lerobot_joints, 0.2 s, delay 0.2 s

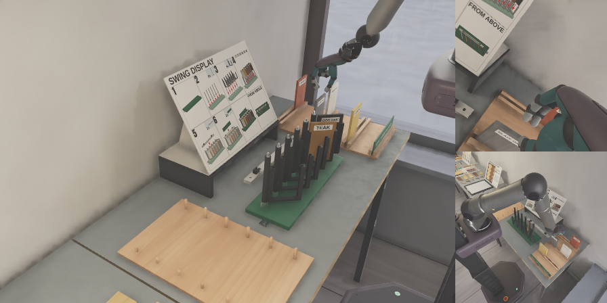R joints 50 63 17 100 -54 -17 9, 523 -236 177, 5 1 -100, 100 1 5, 21, tips 15 29 124, 24 64 125, 7 65 125, -10 40 66, -21 39 60. Torso joints 955. Base. Camera 31 1121 773, 47 -71 -53, -83 -56 1
{"j1.pos": 50.3, "j2.pos": 62.7, "j3.pos": 16.6, "j4.pos": 99.7, "j5.pos": -53.8, "j6.pos": -16.5, "j7.pos": 9.2, "grip.pos": 22, "thumb_x.pos": 15.0, "thumb_y.pos": 28.8, "thumb_z.pos": 124.4, "index_x.pos": 24.1, "index_y.pos": 64.5, "index_z.pos": 125.3, "middle_x.pos": 6.6, "middle_y.pos": 65.0, "middle_z.pos": 125.4, "ring_x.pos": -9.8, "ring_y.pos": 40.2, "ring_z.pos": 65.8, "little_x.pos": -21.0, "little_y.pos": 39.2, "little_z.pos": 59.7, "t1.pos": 955.0, "forward.pos": 0.0, "left.pos": 0.0, "turn_left.pos": 0.0}

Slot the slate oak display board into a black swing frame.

{"j1.pos": 49.5, "j2.pos": 62.7, "j3.pos": 15.9, "j4.pos": 100.1, "j5.pos": -52.6, "j6.pos": -17.3, "j7.pos": 8.6, "grip.pos": 21, "thumb_x.pos": 15.1, "thumb_y.pos": 28.8, "thumb_z.pos": 124.3, "index_x.pos": 24.1, "index_y.pos": 64.5, "index_z.pos": 125.3, "middle_x.pos": 5.8, "middle_y.pos": 64.6, "middle_z.pos": 125.4, "ring_x.pos": -9.9, "ring_y.pos": 40.7, "ring_z.pos": 65.3, "little_x.pos": -21.1, "little_y.pos": 39.3, "little_z.pos": 59.4, "t1.pos": 955.0, "forward.pos": 0.0, "left.pos": 0.2, "turn_left.pos": 0.0}
